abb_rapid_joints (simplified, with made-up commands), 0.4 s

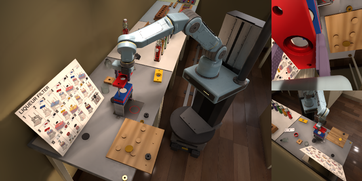R joints -5 45 -13 61 -17 89 -72, 694 -7 1085, 0 -1 -100, -64 77 0, 55. Torso joints 560. Base. Camera 1024 636 1689, -37 -62 -69, -87 50 1
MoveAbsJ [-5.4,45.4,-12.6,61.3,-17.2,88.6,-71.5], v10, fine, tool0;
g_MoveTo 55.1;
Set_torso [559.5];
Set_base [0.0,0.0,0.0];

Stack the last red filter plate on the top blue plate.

MoveAbsJ [-5.5,45.6,-12.5,62.5,-16.5,86.6,-70.7], v30, fine, tool0;
g_MoveTo 45.5;
Set_base [-0.2,-0.1,0.0];
